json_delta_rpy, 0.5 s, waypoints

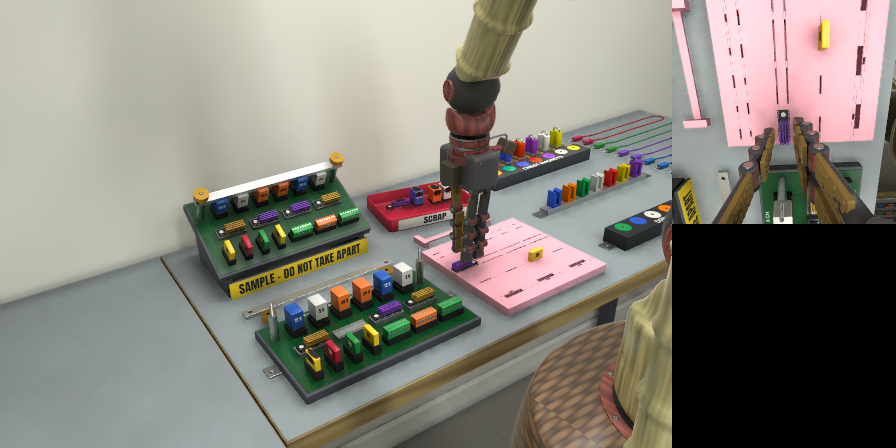R 510 -140 62, -1 0 -100, -100 3 1, 24. Base. Camera -160 514 589, 77 -45 -46, -53 -84 -6

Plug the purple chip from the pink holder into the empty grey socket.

{"arm": {"position": {"x": 0.6, "y": -0.9, "z": -22.3}}, "base": {"forward": 0.1, "left": 0.0, "turn_left": 0.0}}
